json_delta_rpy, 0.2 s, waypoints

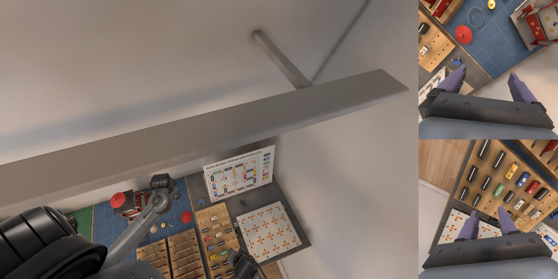R 178 -135 119, 4 6 -100, -4 100 6, 44. L 240 280 188, 0 0 -100, 0 100 0, 94. Base. Camera 216 35 1020, 42 26 -87, 54 -84 0

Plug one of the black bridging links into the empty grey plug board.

{"right": {"position": {"x": -31.9, "y": 15.4, "z": -10.4}, "rotation": {"roll": -0.8, "pitch": 1.3, "yaw": -15.6}, "grip": 0.32}, "left": {"position": {"x": 0.4, "y": 0.1, "z": 0.5}, "rotation": {"roll": 0.2, "pitch": -0.1, "yaw": -0.1}}, "base": {"forward": 0.0, "left": 0.5, "turn_left": 0.0}}
